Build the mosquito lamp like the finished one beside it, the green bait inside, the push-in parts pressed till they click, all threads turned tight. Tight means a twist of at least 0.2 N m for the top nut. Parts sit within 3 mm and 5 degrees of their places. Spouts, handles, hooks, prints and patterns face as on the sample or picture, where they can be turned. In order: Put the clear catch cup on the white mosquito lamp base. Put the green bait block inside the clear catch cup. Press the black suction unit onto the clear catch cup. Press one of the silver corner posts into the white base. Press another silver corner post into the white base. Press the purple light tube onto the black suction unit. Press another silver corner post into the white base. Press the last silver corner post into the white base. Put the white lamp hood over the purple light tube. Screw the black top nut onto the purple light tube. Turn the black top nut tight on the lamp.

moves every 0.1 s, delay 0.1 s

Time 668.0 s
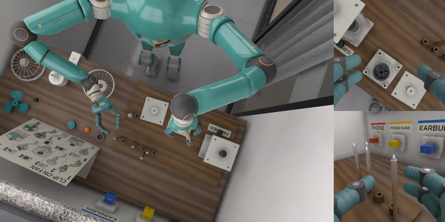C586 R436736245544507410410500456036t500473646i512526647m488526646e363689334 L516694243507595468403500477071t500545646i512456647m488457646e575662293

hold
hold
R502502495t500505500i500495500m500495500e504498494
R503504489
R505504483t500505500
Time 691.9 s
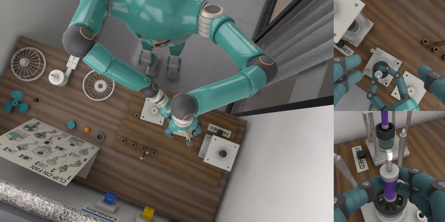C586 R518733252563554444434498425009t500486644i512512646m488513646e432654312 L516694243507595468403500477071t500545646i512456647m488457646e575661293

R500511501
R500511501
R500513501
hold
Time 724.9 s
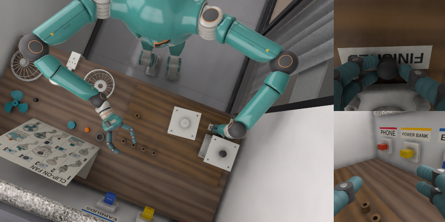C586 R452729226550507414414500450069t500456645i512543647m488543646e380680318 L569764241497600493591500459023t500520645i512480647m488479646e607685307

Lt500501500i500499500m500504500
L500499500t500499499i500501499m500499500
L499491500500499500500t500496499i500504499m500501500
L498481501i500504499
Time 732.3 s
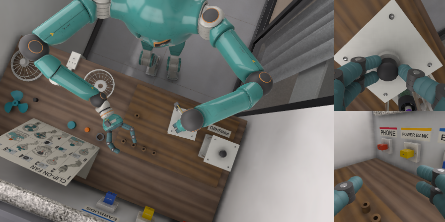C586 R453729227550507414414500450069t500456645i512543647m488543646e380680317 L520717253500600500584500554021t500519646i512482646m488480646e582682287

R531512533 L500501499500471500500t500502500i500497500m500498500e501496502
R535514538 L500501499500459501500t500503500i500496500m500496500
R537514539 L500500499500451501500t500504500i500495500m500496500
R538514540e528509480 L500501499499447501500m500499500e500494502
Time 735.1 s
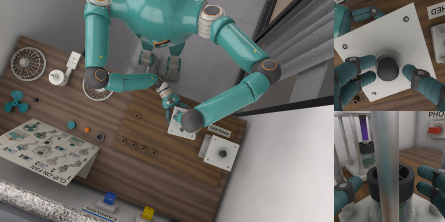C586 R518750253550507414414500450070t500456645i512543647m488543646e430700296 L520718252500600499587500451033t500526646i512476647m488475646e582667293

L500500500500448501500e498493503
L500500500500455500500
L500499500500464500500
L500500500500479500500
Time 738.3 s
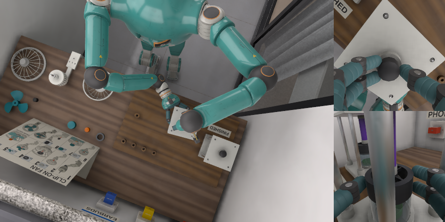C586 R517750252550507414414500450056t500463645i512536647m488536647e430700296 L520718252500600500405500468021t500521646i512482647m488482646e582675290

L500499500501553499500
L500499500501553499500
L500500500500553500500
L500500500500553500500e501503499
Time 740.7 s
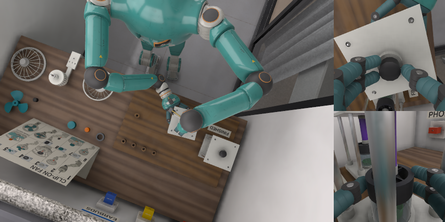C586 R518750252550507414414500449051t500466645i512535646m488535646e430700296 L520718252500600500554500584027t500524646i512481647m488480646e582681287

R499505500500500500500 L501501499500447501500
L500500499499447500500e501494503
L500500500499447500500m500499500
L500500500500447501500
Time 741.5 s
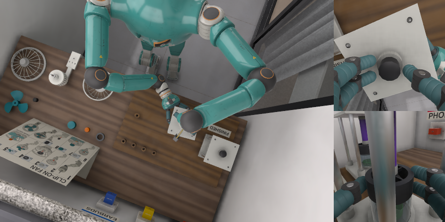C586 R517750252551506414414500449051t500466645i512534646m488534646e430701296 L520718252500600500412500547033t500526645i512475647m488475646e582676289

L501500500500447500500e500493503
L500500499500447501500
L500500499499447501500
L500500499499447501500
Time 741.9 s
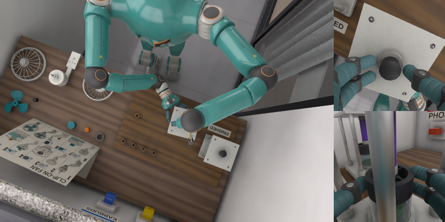C586 R517750252551506414414500449051t500466645i512534646m488534646e430701296 L520718252500600500402500480033t500526645i512475647m488475646e582675290

L500500500500447501500e499493503
L500500500500447501500
L500500499500447500500
L500500499500447500500
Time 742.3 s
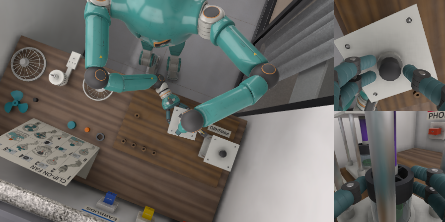C586 R517750252551506414414500449051t500466645i512534646m488535646e430701296 L520718253500600500453500412033t500526645i512475647m488475646e582672291

L500500500499447500500e499493503
L500501500499447501500
L500500500500447501500
L500500499500447501500
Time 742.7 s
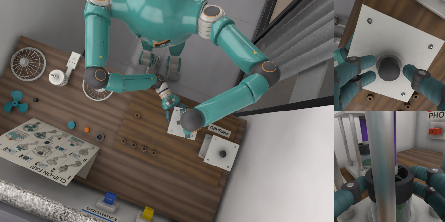C586 R517750252551506414414500449051t500466645i512534646m488534646e430701296 L520718252500600500519500402033t500526645i512475647m488475646e582670292

L500500499500447500500e498492503
L500500500499447500500
L500500500499447501500
L500501499500447501500
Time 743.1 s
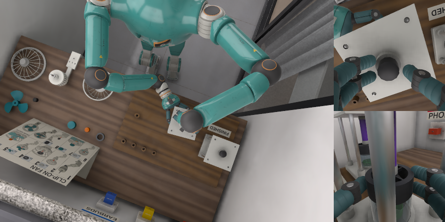C586 R517750252551506414414500449051t500466645i512534646m488534646e430701296 L520718252500600500583500444033t500526645i512475647m488475646e581667293

L500501499500448501500e499494503
L500500499499455500500
L500500500499464500500
L500500500500479501500
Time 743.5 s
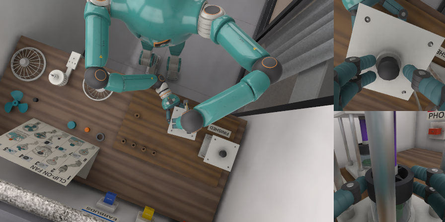C586 R517750252551506414414500449051t500466645i512534646m488534646e430701296 L520718252500600500599500514033t500526645i512475647m488475646e581665294

hold
L501500499500499500500
hold
Lt500496500i500505500m500504500
L499500500t500495500i500506500
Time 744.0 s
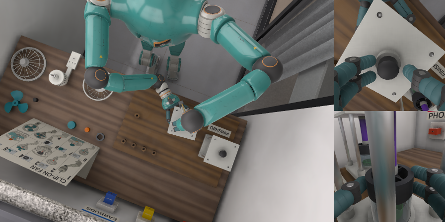C586 R517750252551506414414500449051t500466645i512534646m488534646e430701296 L520718252500600500595500532033t500526645i512475647m488475646e581665295

L498501499500501500500m500505500
L499501499500502500500t500495500i500506500m500505500
Lt500498500i500506500m500504500
L500500500500502500500t500501500i500506500m500505500
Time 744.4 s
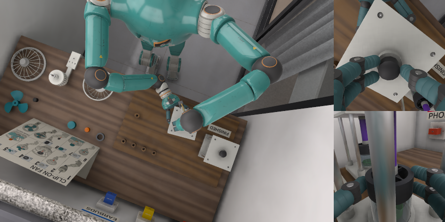C586 R517750252551506414414500449051t500466645i512534646m488534646e430701296 L520718252500600500595500530023t500521646i512481647m488481646e581665294

L500500500500505500500t500501500i500500499m500505500
L500500499501516500500t500498500i500503499m500500499
L500501499501529499500t500494498i500504498m500501499
L500501500500542499500m500500499e500502499
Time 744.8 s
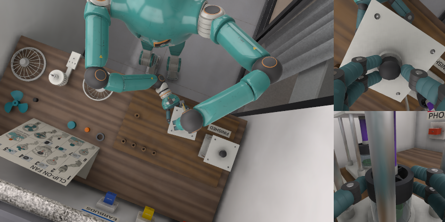C586 R517750252551506414414500449051t500466645i512534646m488534646e430701296 L520718252500600500598500520023t500523646i512482647m488483647e581666294

L500500500500551500500i500505499m500501500
L500500499501554500500t500496499
L500500499501555499500m500502500
L500500500500555499500
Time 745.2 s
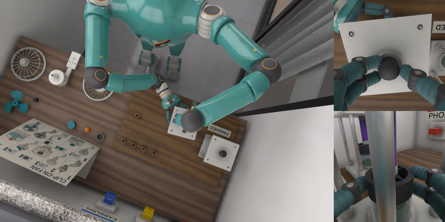C586 R517750252551506414414500449051t500466645i512534646m488534646e430701296 L520718252500600500583500444021t500521645i512483647m488482646e581668293

L500500500500555499500e500503498
L500500499501555499500m500502499
L499500499501555499500
L500500500500555499500
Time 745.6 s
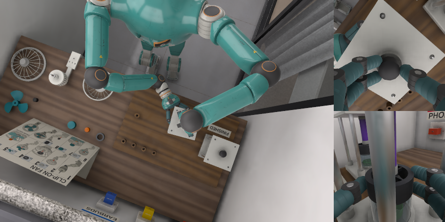C586 R517750252551506414414500449051t500466645i512534646m488534646e430701296 L520718252500600500516500401021t500521646i512483647m488483646e582671291

L500500500500556500500
L500500499501555500500e501503499
L500500499501555499500m500501500
L500500500500555499500
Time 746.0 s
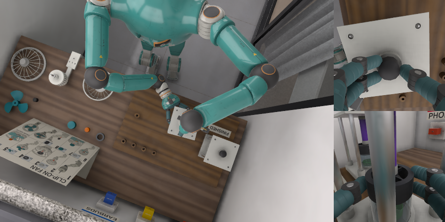C586 R517750252551506414414500449051t500466645i512534646m488534646e430701296 L520718252500600500448500415021t500521646i512483647m488483646e582673291

L500500500500555499500
L500500499501555499500
L500500499501555499500e500505498
L500500499501555500500
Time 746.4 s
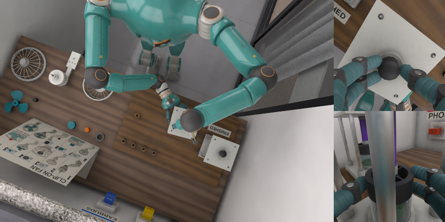C586 R517750252551506414414500449051t500466645i512534646m488534646e430701296 L520718252500600500402500479021t500521646i512483647m488483646e582675289

L500499500500554500500
L500500500500547500500e500502499
L500500499500538500500
L500500499500522500500
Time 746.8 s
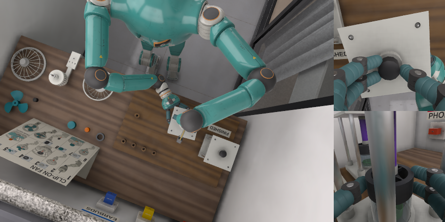C586 R517750252551506414414500449051t500466645i512534646m488534646e430701296 L520718252500600500419500558021t500521646i512483647m488482647e582677289

hold
hold
hold
hold
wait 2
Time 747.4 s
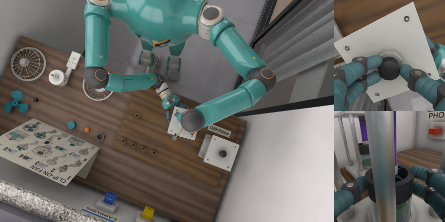C586 R517750252550506414414500449051t500466645i512535646m488535646e430701296 L520718252500600500426500568021t500521646i512483647m488483647e582677289

hold
R500504501 Lt500490497i500508497m500507498
L499502500500501500500t500482493i500515494m500513495
L499503500500502500500t500474488i500521491m500519492
L500504499
L500504499500502500500t500473486i500523490m500520491
L500503499501502500500t500470484i500526488m500523490
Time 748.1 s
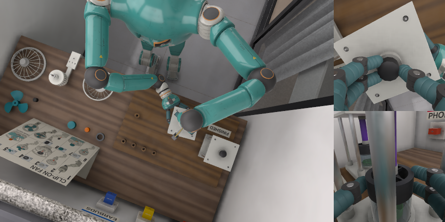C586 R517750252550506414414500449051t500466645i512535646m488535646e430701296 L520718252500600499428500569018t500519645i512484647m488484646e582678289

L500503499501506499500t500468482i500528486m500525488
L500504499500513499500
L500504499500518500500
L500504499501519500500
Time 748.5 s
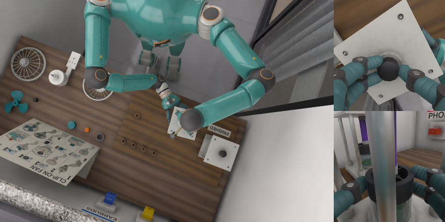C586 R517750252550506414414500449051t500466645i512535646m488535646e430701296 L520718253500600499440500580017t500518644i512484647m488484646e582678288

L500503499501519500500
L500504499500519500500
L500504499500519500500
Rt500535487i500470491m500470491 L500504499501519499500
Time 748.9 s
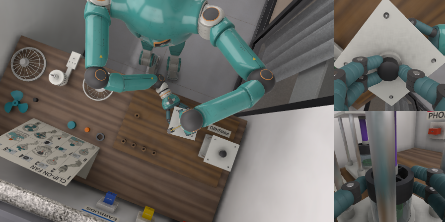C586 R517750252550506414414500450051t500466645i512535646m488535646e430701296 L520718253499600499464500593017t500518644i512484647m488484646e583679288

L500504499501519499500
L499504499500520499500
L499504499500520500500
L499504499501519500500
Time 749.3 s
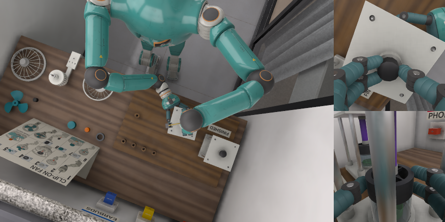C586 R517750252550506414414500450051t500466645i512535646m488535646e430701296 L520719253500600499489501599017t500518644i512484646m488484646e582680288

L500503499501519500500
L499504499500519499500
L499504499500519499500
L499504499501520500500
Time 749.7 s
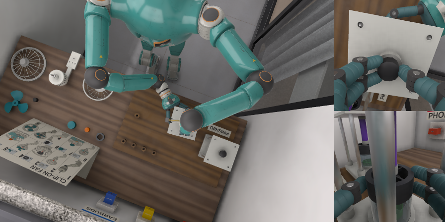C586 R517750252550506414414500450051t500466645i512535646m488535646e430701296 L520719253500600499516501599017t500518644i512484646m488484645e582681287

L499504499501520500500
L499504499501519500500
L499504499500519499500
L499504499500520499500
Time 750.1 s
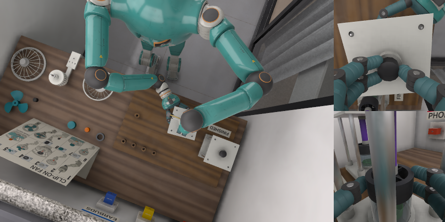C586 R517750252550506414414500450051t500466645i512535646m488535646e430701296 L520719253500600500546500589017t500518644i512484646m488484645e582683287

L499504499501520500500
L499504499501520500500
L499504499500519500500
L499504499500519500500
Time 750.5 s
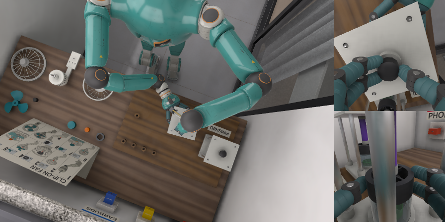C586 R517750252550506414414500450051t500466645i512535646m488535646e430701296 L520719253500600500568500573017t500518644i512484646m488484645e582684286

L499503499501520500500
L498503499501520499500
L498504499500517499500
L497504500500513500500
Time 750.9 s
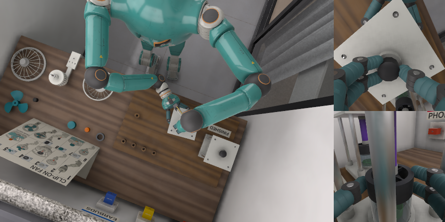C586 R517750252550506414414500450051t500466645i512535646m488535646e430701296 L520719252500600499585500553017t500519644i512484646m488485645e582685286

hold
L500500499500498500500
hold
hold
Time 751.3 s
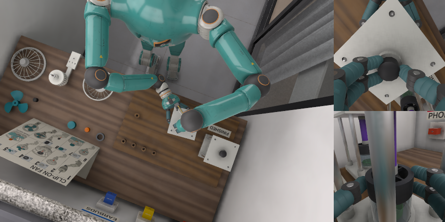C586 R517750252550506414414500449051t500466645i512535646m488535646e430701296 L520719252500600499585500552017t500519644i512484646m488485645e582686286

hold
hold
L500503500500499500500e500496501
L500505500500498500500
hold
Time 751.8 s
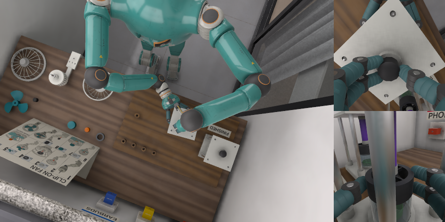C586 R517750252550506414414500450051t500466645i512535646m488535646e430701296 L520719252500600499585500553017t500519644i512484646m488485645e582685286

hold
L500500499500500500500
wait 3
L500503500500499500500t500472486i500524490m500520492
L500504500t500488495i500510496m500509497
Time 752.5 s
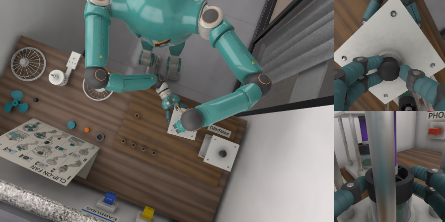C586 R517750252550506414414500450051t500466645i512535646m488535646e430701296 L520719252500600498584501554017t500519644i512485646m488485645e582685286

L500505500501499500500t500501500i500499500m500499500
L500504499t500502500i500498500m500499500
L500502500t500502500i500497500m500497500
L501500500t500503500i500495501m500496500
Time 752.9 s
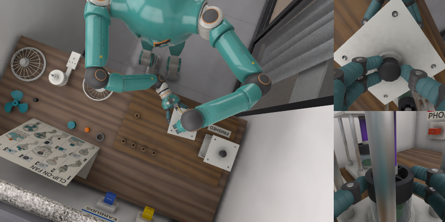C586 R517750252550506414414500449051t500466645i512535646m488535646e430701296 L520719252500600499584501555021t500522645i512484645m488484645e582685286

Lt500505500i500491501m500493500
Li500491501m500492501
Lt500502500i500495500m500494501
Lt500500501i500498500m500497501
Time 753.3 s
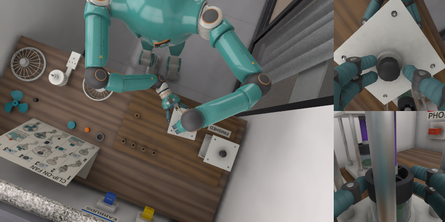C586 R517750252550506414414500449051t500466645i512535646m488535646e430701296 L520719252500600499584500555034t500526645i512475647m488476646e582685286

Rt500527492i500477494m500477494 L500498500t500505501i500495500m500494501
Rt500510499i500492499m500492499 L501491501t500513500i500487500m500487500
Rt500499500i500501500m500501500 L503483503498500501500t500517500i500483500m500483500
R500503500t500498500i500502500m500502500 L512479510495500506500
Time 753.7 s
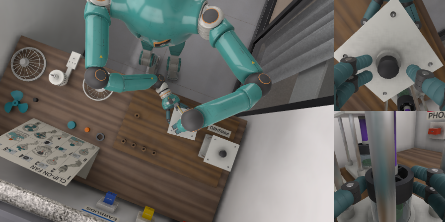C586 R517750252550506414414500450053t500465645i512535647m488535646e430701296 L520716253500600499584501555049t500534646i512468647m488468647e582684286

Rt500497500i500503500m500503500 L522480518492500510500
Rt500497500i500504500m500504500 L527482522490500512500
R499499502t500492500i500507500m500506500 L525485521490500512500
R494496509t500494500i500505500 L519489516493500509500
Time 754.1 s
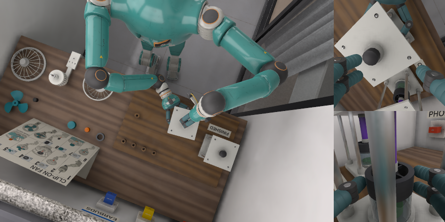C586 R517751252550507414414500449062t500460645i512540647m488539646e430701296 L530707261483597484582523553069t500544646i512457647m488458647e600682301

R489495518m500504500 L513493511496500506500
R482496529 L506497506498501503500
R478497537i500501500
R476497541
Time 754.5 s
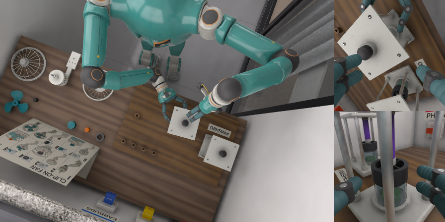C586 R511749264551507414414500449069t500456645i512543647m488543646e425699296 L533705264478595480581530551069t500544646i512457647m488457647e606682307

R477497539
R482498531
R488499521
R494499511
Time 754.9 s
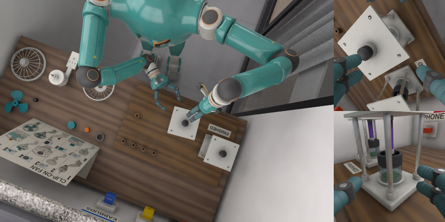C586 R503748277551507414414500449070t500456645i512543647m488543646e422700296 L533705264478595480581529551069t500544646i512457647m488457647e606682307

hold
hold
hold
hold
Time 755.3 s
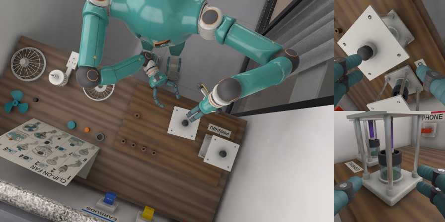C586 R502748278550507414414500449070t500456645i512543647m488543646e422700296 L533705264478595480581529551069t500544646i512457647m488457647e605682307

hold
hold
hold
hold
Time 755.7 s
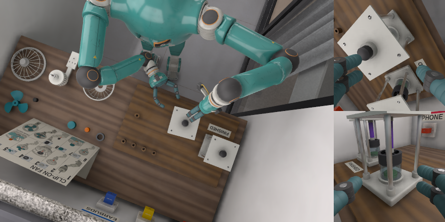C586 R502748278550507414414500449070t500456645i512543647m488543646e422700296 L533705264478595480581529551069t500544646i512457647m488457647e605682307

hold
hold
hold
hold
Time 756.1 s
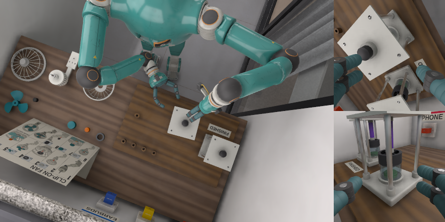C586 R502748278550507414414500449070t500456645i512543647m488543646e422700296 L533705264478595480581529551069t500544646i512457647m488457647e605682307

done
